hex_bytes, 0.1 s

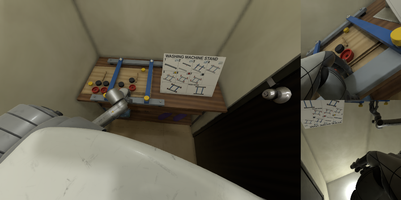R 282 526 -151, 49 -82 28, -60 -9 80, 104, tips 9 -10 133, 25 112 135, 7 113 135, -11 113 131. L -171 683 426, -1 100 0, -9 0 -100, 44, tips 14 -21 134, 24 -81 135, 6 -82 135, -12 -82 131. Base. Camera 719, 0 85 53, 100 0 0

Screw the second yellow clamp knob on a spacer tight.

800800800800800800000800800800800800800800800800800800800810800800800800800B92800800800800800800800800800800800800800800800
